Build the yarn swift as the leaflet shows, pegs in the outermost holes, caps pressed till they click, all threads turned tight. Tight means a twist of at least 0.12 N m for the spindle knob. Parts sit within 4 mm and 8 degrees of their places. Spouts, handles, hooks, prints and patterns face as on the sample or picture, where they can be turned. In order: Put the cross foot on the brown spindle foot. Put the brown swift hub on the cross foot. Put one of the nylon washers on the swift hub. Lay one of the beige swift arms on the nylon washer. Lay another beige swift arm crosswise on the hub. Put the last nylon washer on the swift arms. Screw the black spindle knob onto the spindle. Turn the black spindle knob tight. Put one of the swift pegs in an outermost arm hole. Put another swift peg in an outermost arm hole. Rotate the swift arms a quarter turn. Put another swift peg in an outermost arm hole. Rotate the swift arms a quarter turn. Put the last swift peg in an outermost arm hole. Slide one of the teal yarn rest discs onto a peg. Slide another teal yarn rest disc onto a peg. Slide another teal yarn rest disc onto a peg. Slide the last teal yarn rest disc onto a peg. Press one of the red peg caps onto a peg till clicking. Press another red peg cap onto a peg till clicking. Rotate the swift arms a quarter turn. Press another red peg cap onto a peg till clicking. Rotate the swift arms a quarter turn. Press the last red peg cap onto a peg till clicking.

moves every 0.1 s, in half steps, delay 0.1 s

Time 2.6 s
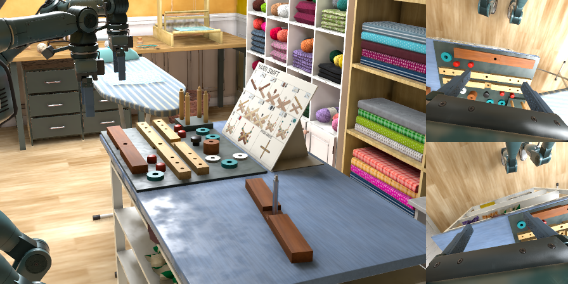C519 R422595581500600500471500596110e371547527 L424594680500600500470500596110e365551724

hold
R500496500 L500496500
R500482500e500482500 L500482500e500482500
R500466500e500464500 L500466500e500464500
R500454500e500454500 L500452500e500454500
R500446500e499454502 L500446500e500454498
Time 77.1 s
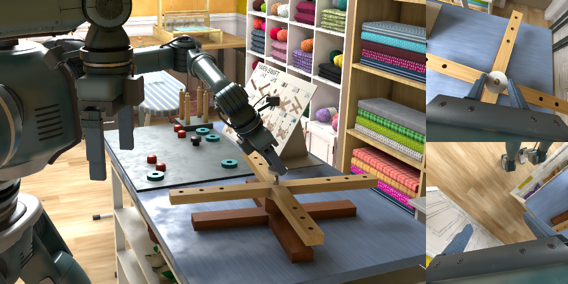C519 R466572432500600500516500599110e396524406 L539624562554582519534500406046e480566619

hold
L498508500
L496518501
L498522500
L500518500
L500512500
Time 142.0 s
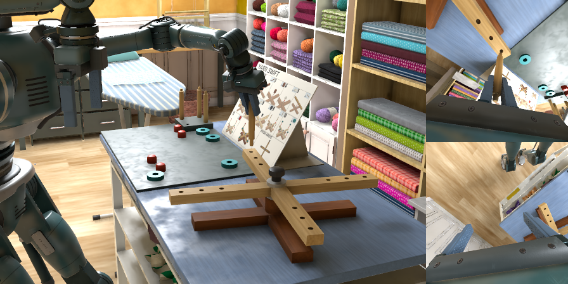C519 R443572490500600500516500599110e372523464 L527607621527592528422505562016e462559662

hold
L499514502
L499526502
L499520502
L500508500
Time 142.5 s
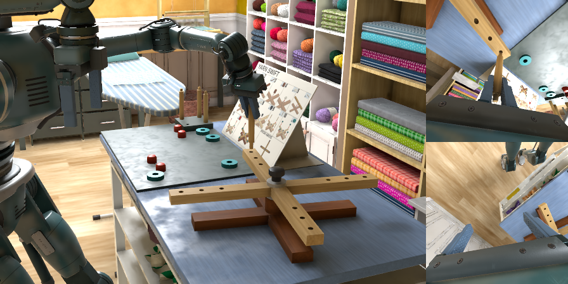C519 R443572490500600500516500599110e372523464 L527610622527592528422505562016e462561663

hold
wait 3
L498502499
L497506497
L500506500
L502506501
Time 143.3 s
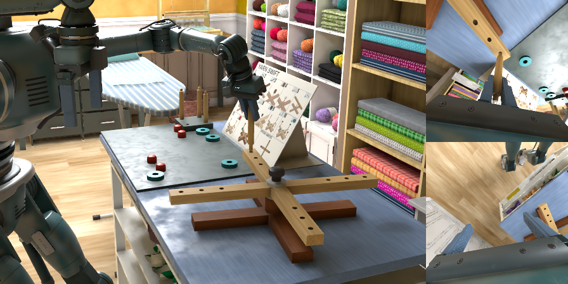C519 R443572490500600500516500599110e372523464 L526611621527592528422505562016e462561663

L503506503500500498500
L500506502
L500508500
L500512498
L500516498
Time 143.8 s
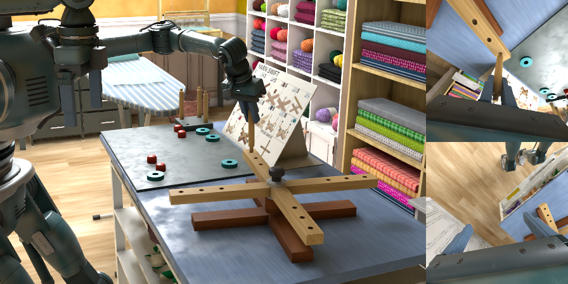C519 R443572490500600500516500599110e372523464 L527613622528592527422505562016e462562664

L500520500
L500520500
L500516500
L499502496502500501500
L500486494507500502500
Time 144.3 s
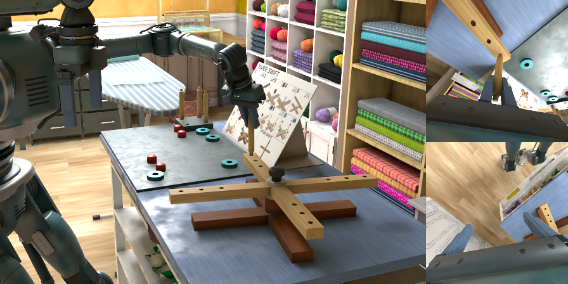C519 R442572490500600500516500599110e372523464 L526616622529592528422505562016e462564664

L502474491509500504500
L502468491511500503500
L500478494
hold
hold
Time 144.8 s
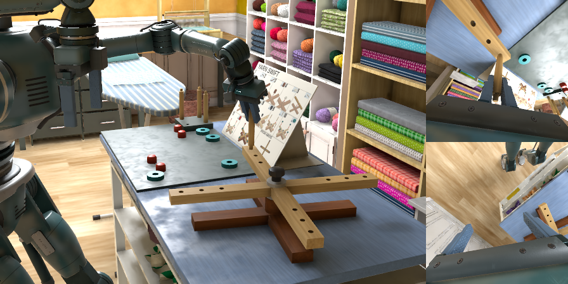C519 R443572490500600500516500599110e372523464 L527611620526590535422499563016e464561658

hold
L500510502498500499500
L501518504498500499510
L500514502498500499508
hold
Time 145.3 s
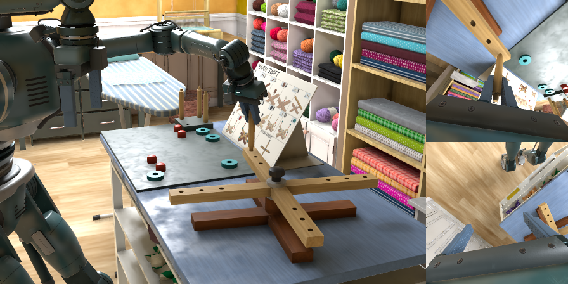C519 R443572490500600500516500599110e372523464 L527613620527590533422500563025e463562659

hold
L498498500499500502500
L498490500495500505500
L500478500491500506500
L500466498486500510500
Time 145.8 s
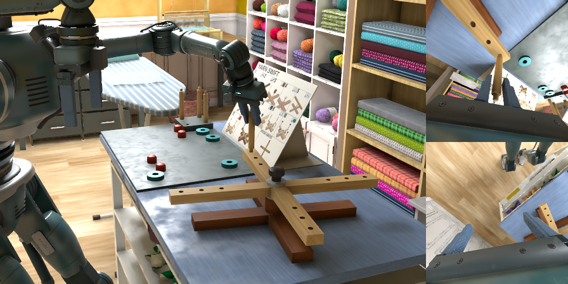C519 R443572490500600500516500599110e372523464 L527612620525592531422500563024e463561660

L498460499483500515500
L497460497483500515500
L499460496483500515500
L500464498484500512500
L498470499488500509500
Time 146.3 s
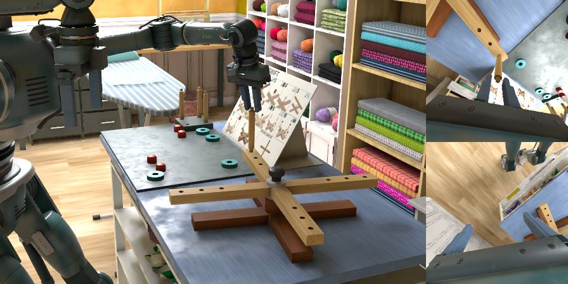C519 R443572490500600500516500599110e372523464 L526601620513598516422500563024e463558659

L498484499493500506500
hold
hold
L500500500500500500476
hold
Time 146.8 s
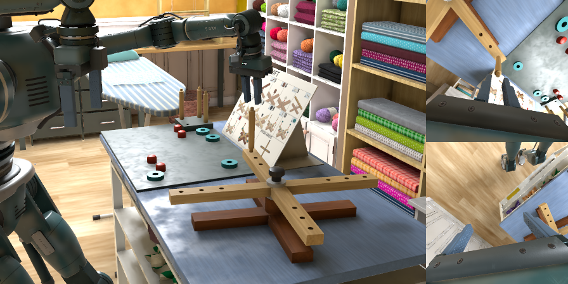C519 R443572490500600500516500599110e372523464 L526598619510599512422500563024e463557659

hold
hold
hold
hold
hold
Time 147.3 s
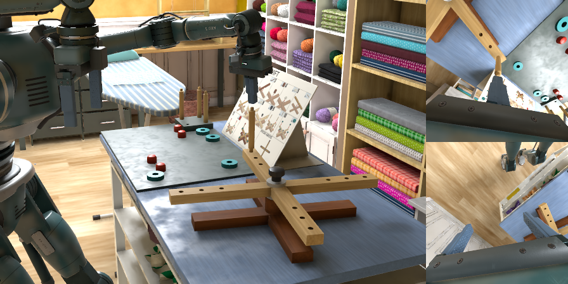C519 R443572490500600500516500599110e372523464 L526598619510599512422500563000e463557659

hold
L499510502
L497520505
L498526507498500499500
L498524509493500498500
L498524509491500498500
L498526507494500500500
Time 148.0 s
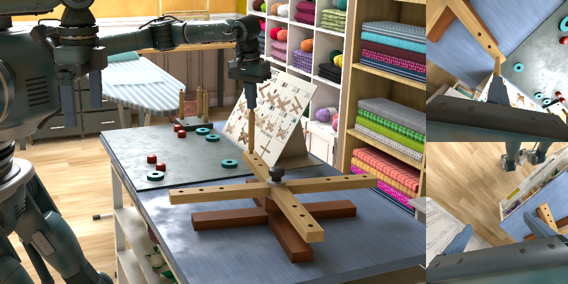C519 R443572490500600500516500599110e372523464 L525603621511599509422503563000e462561664

L499532502496500499500
L501538504496500501500
L501540504496500501500
L499542502
L499552502499500502500
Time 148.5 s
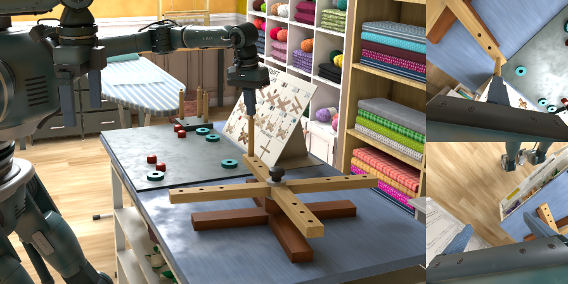C519 R442572490500600500516500599110e372523464 L525608622513599504422507562000e461563667

L500560502499500502500
L500560502
hold
hold
hold
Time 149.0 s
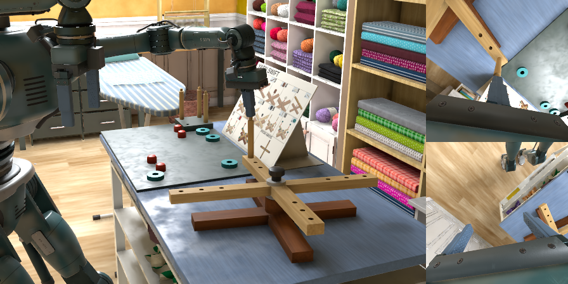C519 R442572490501600500516500599110e372523464 L525609622515599501422511562000e460564669

L500540500506500507500
L501520498508500508500
L503504495508500508500
L503490495510502506500
L501486496509502504500
L502484493509500502500
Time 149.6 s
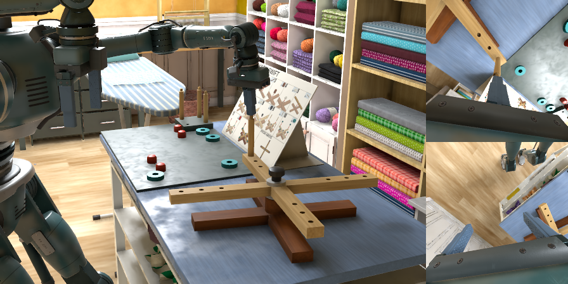C519 R443572490500600500516500599110e372523464 L525607621511599506422505562000e462562665

L502484493506500500500
L500484494506500500500
L500476500
L498464509502502500500
L485462541503504497500
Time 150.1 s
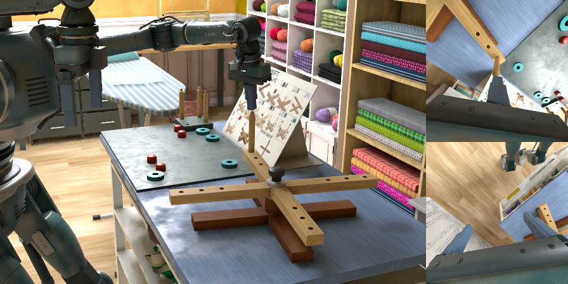C519 R443572490500600500516500599110e372523464 L525601620510599512422500563000e462558661

L471474575505506495500
L464496596507508494500
L462514602507508494535e450504597
L460524603507508494500
L460526603505508497500
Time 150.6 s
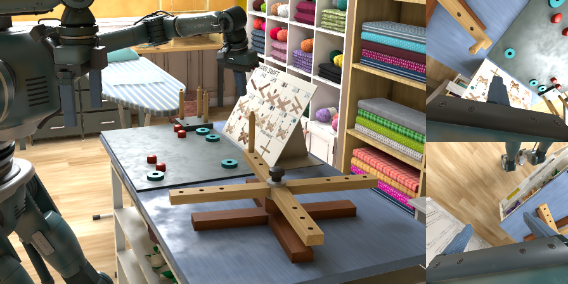C519 R443572490500600500516500599110e372523464 L518598639515597516426500567000e454558679

L460526605505506497500
L460524605505504497500
L458520603505504497500
L458520603505504497500
L455518602503504497500
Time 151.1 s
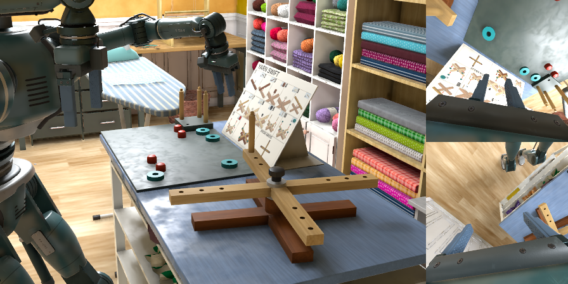C519 R443572490500600500516500599110e372523464 L506605670521596520430500571035e432564703

L456516604503504497500
L456514604503504495500
L456514604503502495500
L455514602503502497500
L456512604503502497500
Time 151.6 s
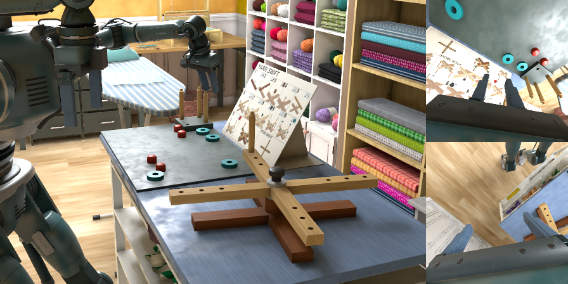C519 R443572490500600500516500599110e372523464 L494609698525594522432501574035e409568714

L456512604503502497500
L454512604503502497500
L455510602503502497500
L456508604503502497500e439514503
L456508604503502497500e446516499
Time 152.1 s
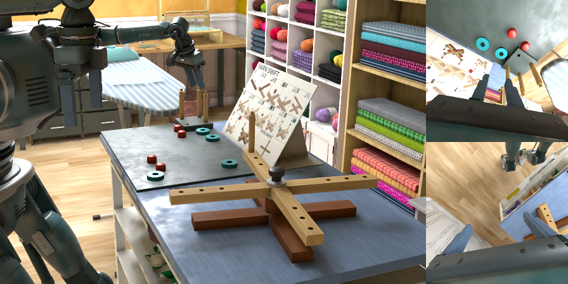C519 R443572490500600500516500599110e372523464 L483612723528593524434500575035e393570717

L456510604503502495500e454512499
L458518597505502495500e460510498
L459526591
L471532565503502497500
L485532537
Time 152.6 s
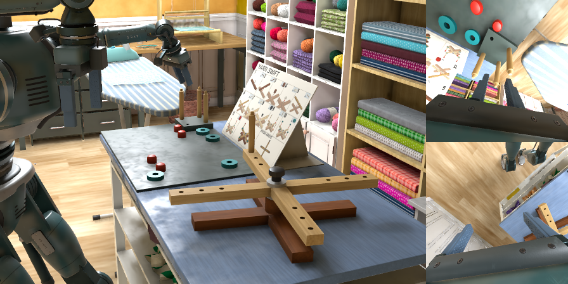C519 R443572490500600500516500599110e372523464 L470617751532591526436500576035e380574716

L493522514
hold
hold
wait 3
L501500498
hold
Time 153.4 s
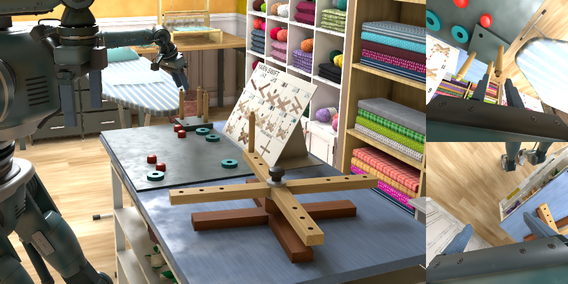C519 R443572490500600500516500599110e372523464 L469621754532591527436500577035e380574716

hold
hold
L500516498
L498530499
L496540499
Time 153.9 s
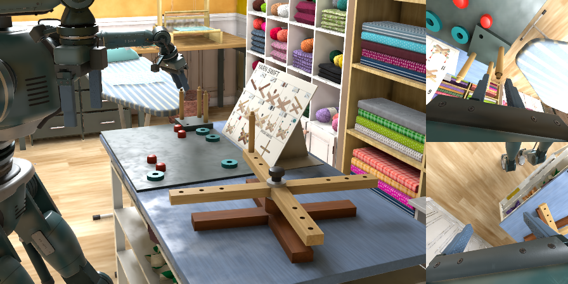C519 R443572490500600500516500599110e372523464 L469624753532591527436500577035e380574716

L498542499
L500540500
L500534500
L500520500
hold
